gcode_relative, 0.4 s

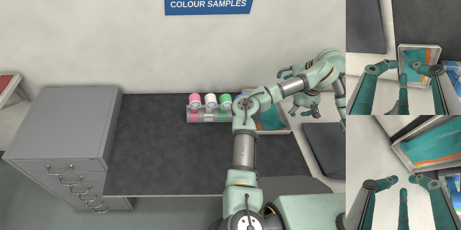R 716 -176 192, 49 27 -83, -47 88 0, 27, tips 0 -21 147, 19 11 147, -18 11 147. L 505 -160 193, 12 -15 -98, -45 87 -19, 26, tips 0 21 147, 19 -10 146, -19 -11 146. Base. Camera -50 390 892, 63 -1 -78, -4 -100 -2

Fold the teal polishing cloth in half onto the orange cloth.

T1 G91 G1 X-6.8 Y-0.3 Z10.0 A0.0 B0.0 C0.0 S26.8
T2 G91 G1 X-5.9 Y-0.2 Z10.3 A0.0 B0.0 C0.0 S26.5
